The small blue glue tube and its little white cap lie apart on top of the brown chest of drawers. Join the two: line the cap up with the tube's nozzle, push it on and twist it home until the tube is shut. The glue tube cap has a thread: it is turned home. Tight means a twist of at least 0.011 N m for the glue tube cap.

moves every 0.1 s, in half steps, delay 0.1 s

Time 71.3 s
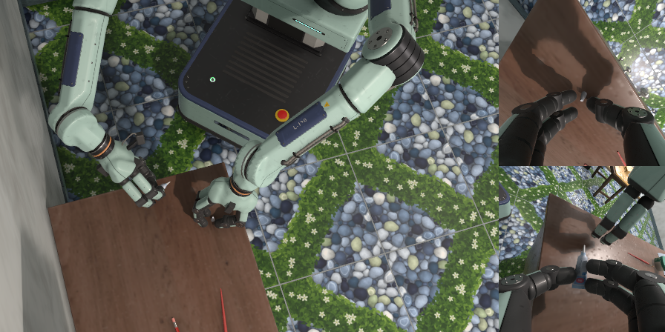C569 R482909379563571469520446418011t500481659i515515660m485515660e457828481 L517917365470594483592524470013t500518676i515482678m485482678e600807420

hold
Lt500497500i500503500m500503500
Lt500496500i500504500m500504500
Lt500496500i500504500m500504500
Lt500496500i500505500m500505500
Ri500492496 Lt500496500i500504500m500504500
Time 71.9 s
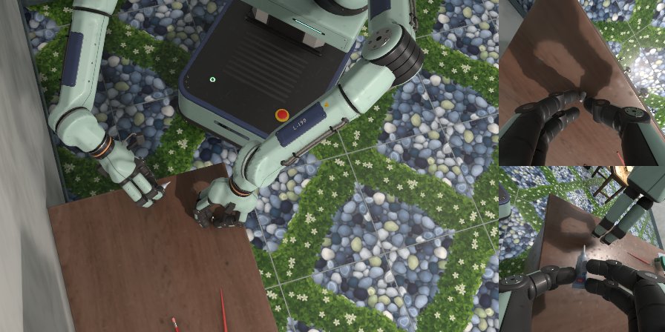C569 R482909378563571469520446418011t500481659i515515660m485515660e457829481 L517918365470594483592524470004t500513676i515487678m485487678e600807420

Li500505500m500505500
Lt500501501i500501500m500505500
Lt500499500m500500499
Lt500496498i500503498m500501498
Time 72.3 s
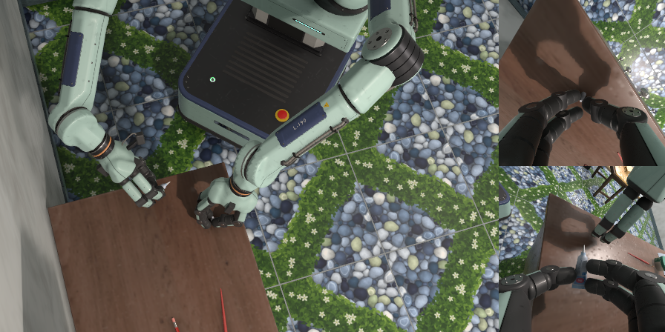C569 R482909379563571469520446418011t500481659i515515660m485515660e457829481 L516918365470594483592524470000t500511676i515488678m485492678e600807420

Lt500494497i500506497m500502498
Lt500494497m500503499
L500500500
L500502500
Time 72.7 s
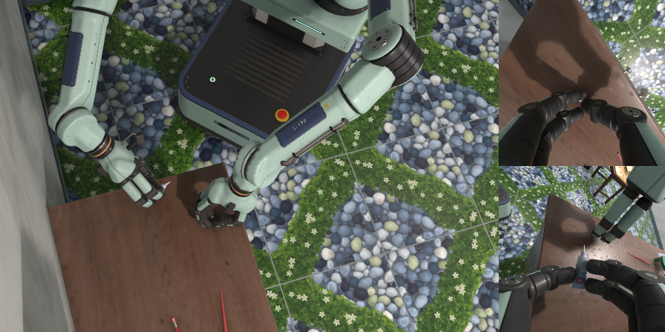C569 R482909378563571469520446418011t500481659i515515660m485515660e457829481 L516918365470594483592524470000t500509675i515489678m485494676e600807420

hold
L500504500
Li500506498
hold
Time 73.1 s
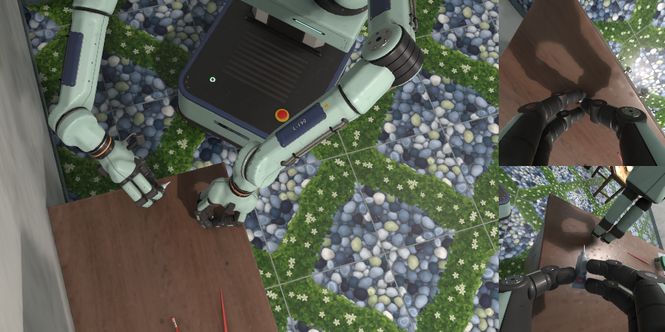C569 R482909378563571469520446418011t500481659i515515660m485515660e457829481 L516918365470594483592524470000t500509675i515489677m485494676e600807420

hold
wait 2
L500498502
L500492502498500504500
L502480504491498513500
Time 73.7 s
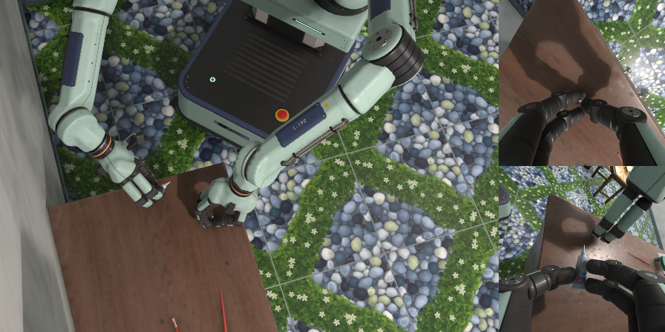C569 R482909378563571469520446418011t500481659i515515660m485515660e457829481 L516918365469593482592525470000t500509675i515489678m485494676e601807420

L504472504486498523500
R504500498 L506476506486500523500e543474509
L504488504491500517500e534488505
R504502496 L502492504493500513500e520490506
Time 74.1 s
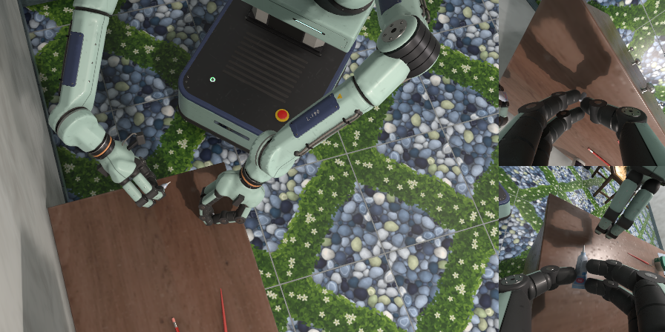C569 R482909378563571469520446418011t500481659i515515660m485515660e457829481 L517913366456586474588535468000t500509675i515490678m485494676e608801422

R504500496 L502492504493498513500e511484509
R506500496 L502492504493498513500e499478512
R506500496 L502492504493500513500
R504502496 L502496506493500513500
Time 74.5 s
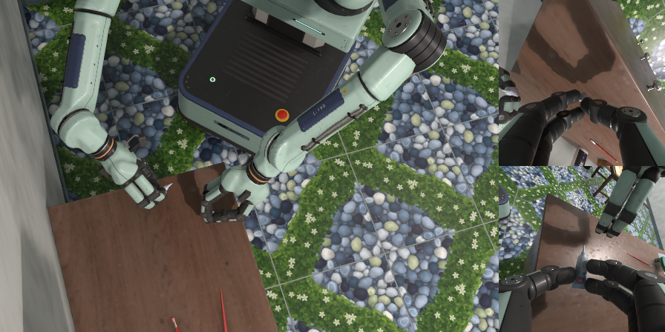C569 R483909377563571469520446418011t500481659i515515660m485515660e458829480 L517912366449580469585541467000t500509675i515490678m485494676e608797424

R504500496 L499498508493500513500
R506500494 L500492506493500513500
R511502493 L502488506491500517500
R517502489 L506486504488498521500e448476526
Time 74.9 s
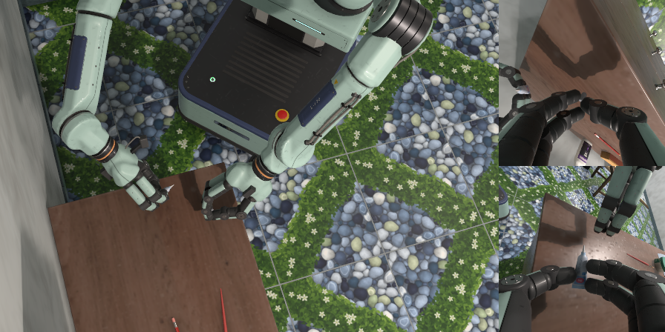C569 R485910376563571469520446418011t500481659i515515660m485515660e459830480 L517910368440572465580549464000t500509675i515490678m485494676e598790430

R519502485 L506486504486498523500e469490514
R517502485 L504488506484498523500e498504498
R517504485 L503490508484498523500e521516484
R524502482 L503488512482498531500e543532469
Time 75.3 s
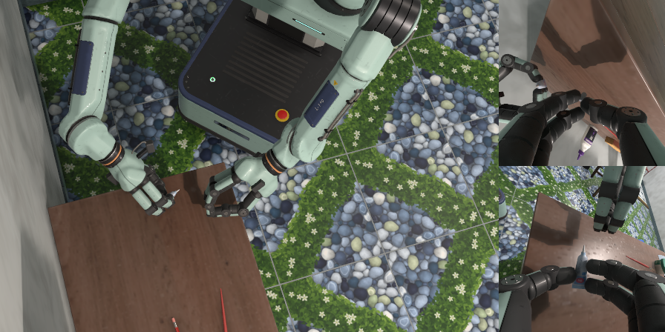C569 R488910373563571469520446418011t500481659i515515660m485515660e462832477 L517907369430558458572557460000t500509675i515490678m485494676e596790431

R530504478 L503486514479498538500e562552457
R534504475 L503486516477498542500e560570451
R536506471 L495486518474500544500
R536504471 L486488519477500542500
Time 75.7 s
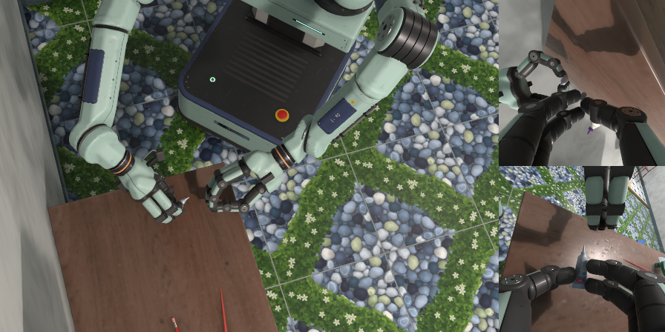C569 R495911368563571469520446418011t500481659i515515660m485515660e468836473 L517903372419529449555568451000t500509675i515490678m485494676e607802422

R528504478 L487496509484500531500
R517502485 L490502501491500517500
R506500494
hold
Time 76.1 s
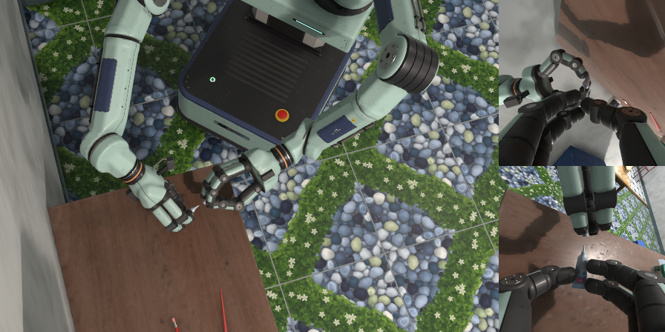C569 R499912365563571469520446418011t500481659i515515660m485515660e472840471 L515902373416513447545571446000t500509675i515490678m485494676e609811417

hold
hold
L496500496504508502500
L495502492506514504500
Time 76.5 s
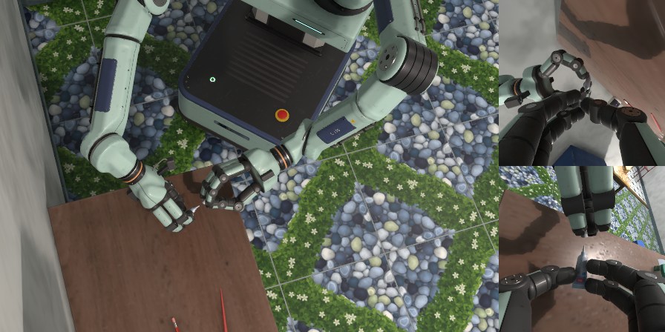C569 R499912365563571469520446418011t500481659i515515660m485515660e472840471 L514902373415513449543572445000t500509675i515490678m485494676e609812417

L497504488508516507500
L497504490508514507500
R500500500 L496504494504510502500
L494504496
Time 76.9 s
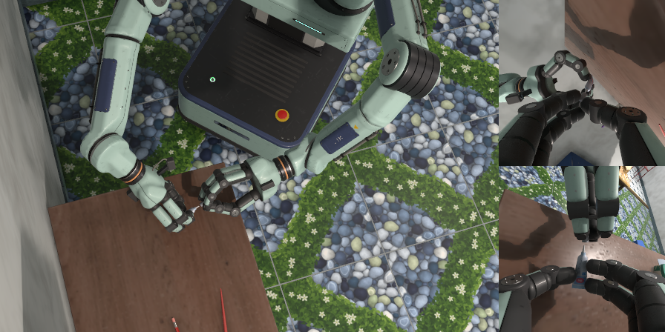C569 R499912365563571469520446418011t500481659i515515660m485515660e472840471 L514903371410512458536575445000t500509675i515490678m485494676e611814416

L492504497
L492504497
L494504498
L494502496
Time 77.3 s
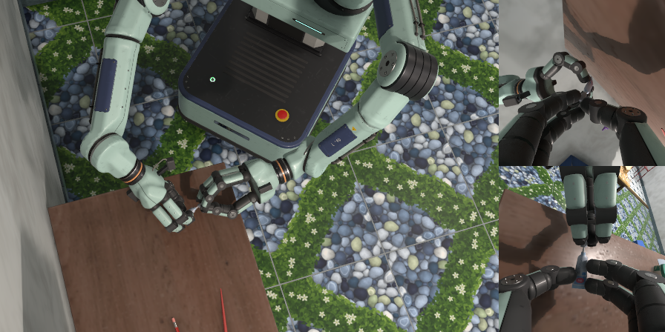C569 R499912365563571469520446418011t500481659i515515660m485515660e472840471 L512904370410512459535575444000t500509675i515490678m485494676e610816416

L494502498
L494502498
L494504498
L494504498
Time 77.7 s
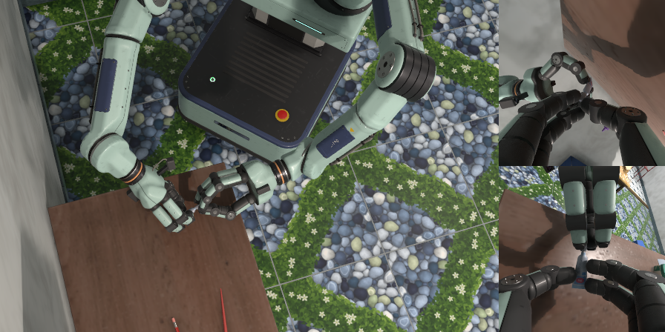C569 R499912365563571469520446418011t500481659i515515660m485515660e472840471 L511905369410512459535575444000t500509675i515490678m485494676e609817415

Lt500497499i500507497
hold
hold
L500498500492506493500
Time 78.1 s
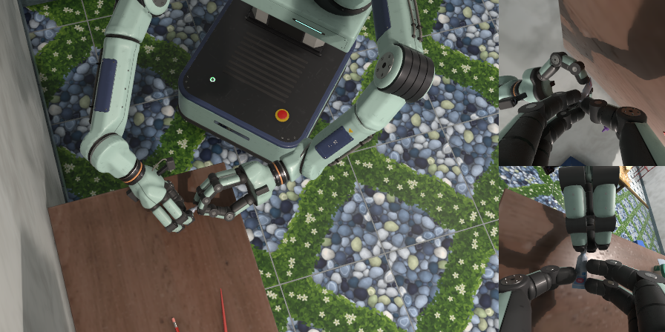C569 R499912365563571469520446418011t500481659i515515660m485515660e472840471 L511905369410512459535575444000t500509675i515490677m485494676e609817415

L498498498483512485500
L496496498470522474500
L496494500457530460500
L494492500448534452500
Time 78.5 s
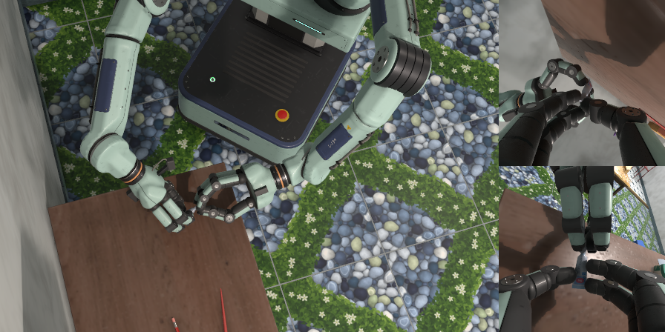C569 R499912365563571469520446418011t500481659i515514660m485515660e472840471 L510905369408519467537560429000t500509675i515490677m485494676e606813417

L494492502444534449500
L494494504442532447500
L492494503440530447500
L492494505440528449500
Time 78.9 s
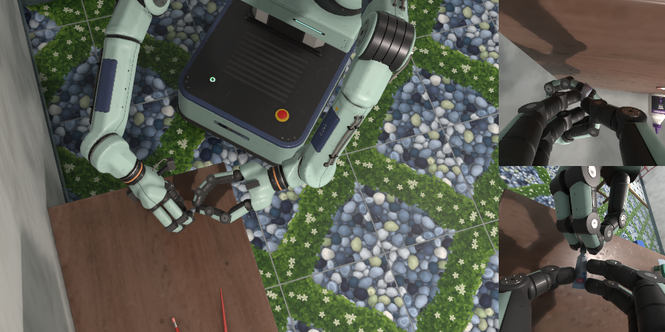C569 R499912365563571469520446418011t500481659i515514660m485515660e472840471 L509904370413543477528505404000t500509675i515490677m485494676e592797426

L494496506438526451500
L494500506437524455500e425456558
L493500508437522457500
L495502508437524459500
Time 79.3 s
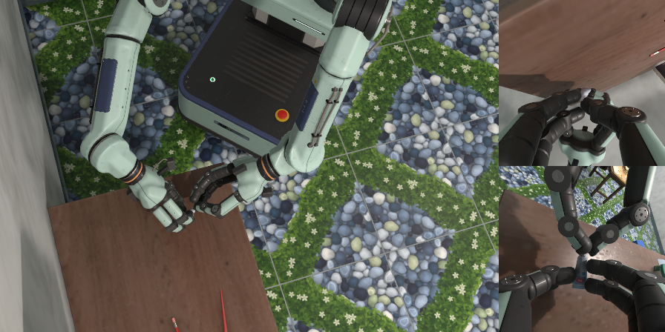C569 R499912365563571469520446418011t500481659i515515660m485515660e472840471 L508904371425558469504457410000t500509675i515490677m485494676e577789438

L498504506435530463500
L498506506435534465500
L498506504437536465500
L500504504439536465500
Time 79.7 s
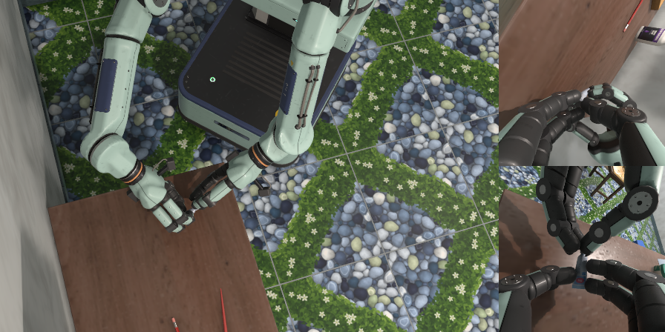C569 R499912365563571469520446418011t500481659i515515660m485515660e472840471 L508905372431560460474427436000t500509675i515490677m485494676e566787445

L500504504440534467500
L500504502452526476500
L500504500467518483500
L500502500483510491500
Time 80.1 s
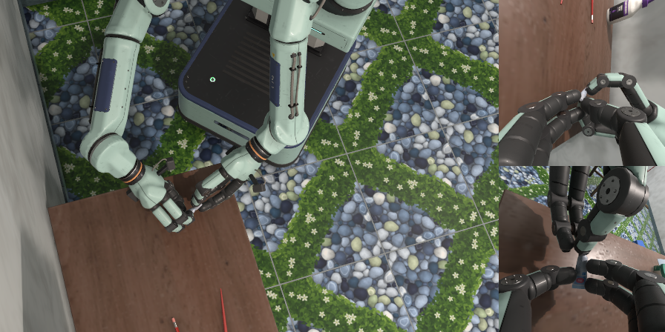C569 R499912365563571469520446418011t500481659i515515660m485515660e472840471 L508906373433557452447419477000t500509675i515490677m485494676e551791454

hold
hold
hold
Lt500498500i500504499
Lt500499500i500501500
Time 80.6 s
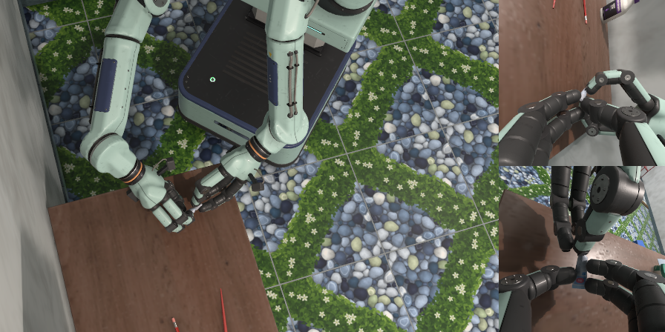C569 R499912365563571469520446418011t500481659i515515660m485515660e472840471 L508906373433557452445419480000t500509675i515490677m485494676e550792455

Lt500501500i500499500m500499500
hold
Ri500492495 Lt500502500i500500499m500498500
Lt500502500i500500499m500498500
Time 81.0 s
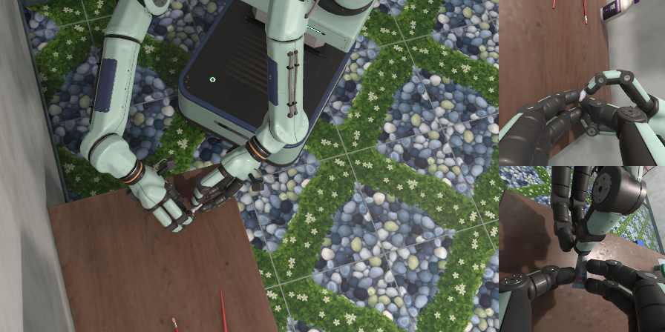C569 R499912365563571469520446418011t500481659i515515660m485515660e472840471 L508906373433557452445419480000t500510675i515488678m485493676e550792455

Lt500505500i500496499m500495500
Lt500506500i500495500m500493501
Lt500505501i500495501m500493502
Lt500503501i500498501
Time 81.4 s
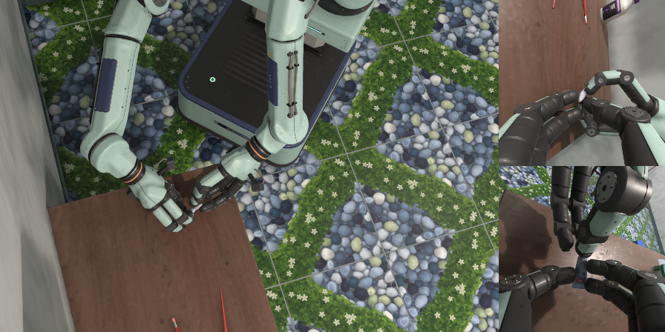C569 R499912365563571469520446418011t500481659i515515660m485515660e472840471 L508906373433557452445419480005t500515675i515485677m485489676e550792455

L500500500504496504500t500502501m500497501
L500500500513490511500
L500498498528478520500
L500496496549462536500
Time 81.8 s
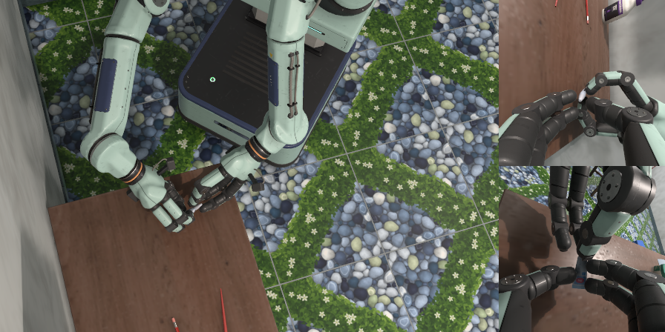C569 R499912365563571469520446418011t500481659i515515660m485515660e472840471 L508906373433556452451418472012t500518677i515483678m485484678e553791453

L498494498564448547500
L500494496572442554500
L500494496576442556500
L502494494578442556500
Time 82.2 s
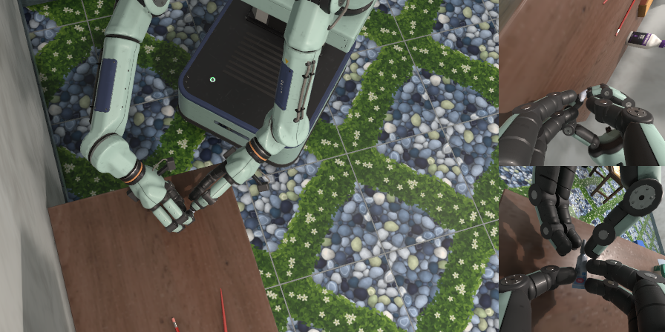C569 R499912365563571469520446418011t500481659i515515660m485515660e472840471 L508905372431555452498433426012t500518677i515483678m485483678e569787443

L505496492580442556500
L504496494580442556500
L504498494580444554500
L506500494580444554500
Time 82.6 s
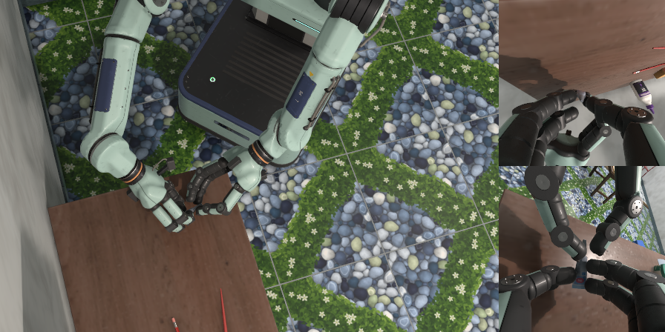C569 R499912365563571469520446418011t500481659i515515660m485515660e472840471 L508904371430553453551492414012t500518677i515483678m485483678e586789434

L506502494580444554500
L506502494580444556500
L506502496582446557500
L508504497582446555500
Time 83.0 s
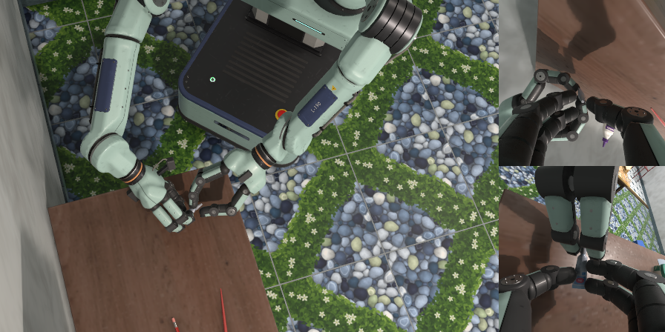C569 R499912365563571469520446418011t500481659i515515660m485515660e472840471 L509904370428552454569551449012t500518677i515483678m485483678e598792428

L506504498582448553500
L504506500584448555500
L504508500584446555500
L504508502584448553500
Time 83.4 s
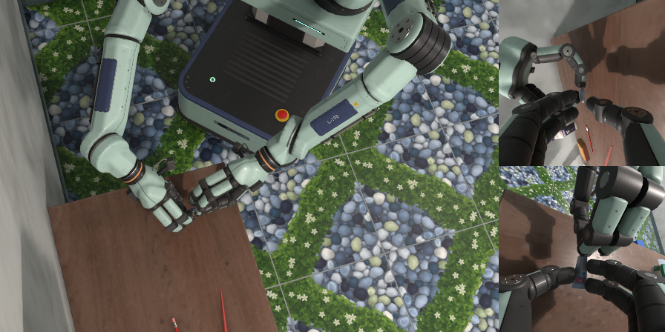C569 R499912365563571469520446418011t500481659i515515660m485515660e472840471 L511906369426550456542587526012t500518677i515483678m485483678e617804421

L502506506582450553500
L502504504580450551500
L502504504573458544500
L500504504552470532500
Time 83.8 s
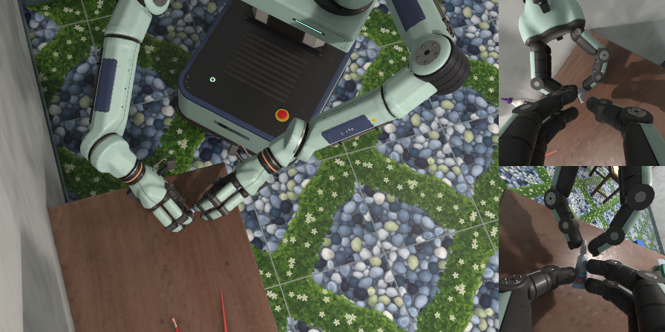C569 R499912365563571469520446418011t500481659i515515660m485515660e472840471 L511907370424548457493560580012t500518677i515483678m485483678e630816417

L500502502530482520500
L500500502513492509500
hold
hold
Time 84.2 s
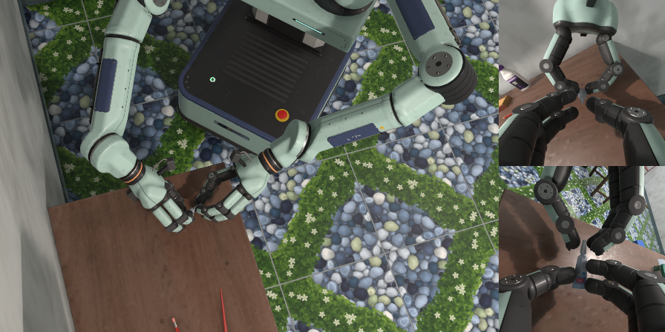C569 R499912365563571469520446418011t500481659i515515660m485515660e472840471 L511907370423547457477541588012t500518677i515483678m485483678e633819417

L500502500
hold
hold
Lt500497500i500502500m500502500
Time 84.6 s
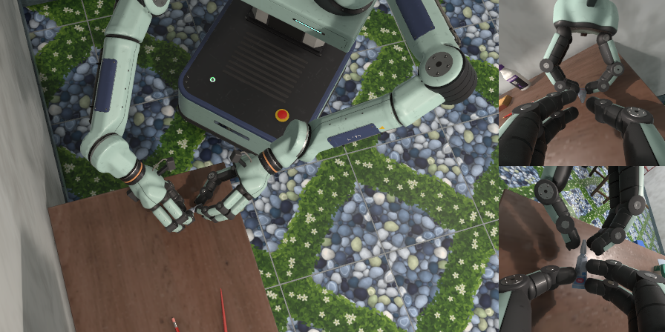C569 R499912365563571469520446418011t500481659i515515660m485515660e472840471 L511907370423547457477541588012t500518677i515483678m485483678e633820417

Lt500495500i500505500m500505500
Lt500495500
Lt500495500i500505500m500505500
Lt500499500i500505500m500505500
Lt500501500i500505500m500505500
